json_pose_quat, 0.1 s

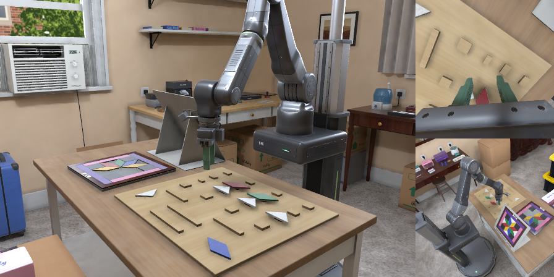R 531 49 77, 0 0 -100, -80 -61 0, 45. Base. Camera 1174 888 428, -59 -77 -25, -80 60 0
{"arm": {"position": [0.531, 0.049, 0.077], "rotation": [0.002, 0.896, -0.444, -0.001], "gripper": 0.045}, "base": [0.000, 0.000, 0.000]}

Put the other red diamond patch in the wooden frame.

{"arm": {"position": [0.507, 0.095, 0.069], "rotation": [0.002, 0.913, -0.409, -0.001]}}
